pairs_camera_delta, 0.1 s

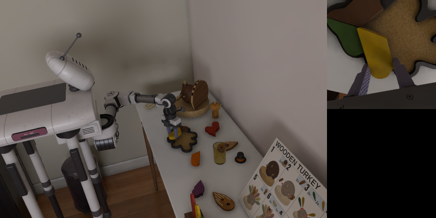R 54 145 1860, 12 85 52, 70 30 -65, 44. Base. Camera 1144, -12 -84 -52

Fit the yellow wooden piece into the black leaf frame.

position x=+1 y=+8 z=+4 grip=-10
